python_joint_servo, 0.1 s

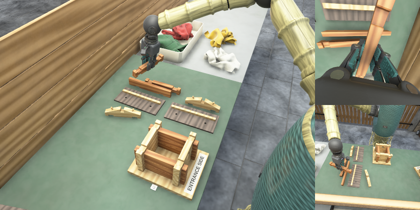R joints 122 37 43 86 -68 -61 -48, 885 -306 158, 16 -2 -99, 98 -11 16, 23. Torso joints 613. Base. Camera 231 499 880, 42 -57 -70, -81 -59 -1
arm.servo_j([2.134, 0.649, 0.748, 1.501, -1.180, -1.066, -0.841])
arm.gripper.move(0.023)
torso.move(0.613)
base.move(0.000, 0.000, 0.000)

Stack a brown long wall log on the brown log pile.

arm.servo_j([2.197, 0.626, 0.707, 1.611, -1.160, -1.065, -0.608])
arm.gripper.move(0.000)
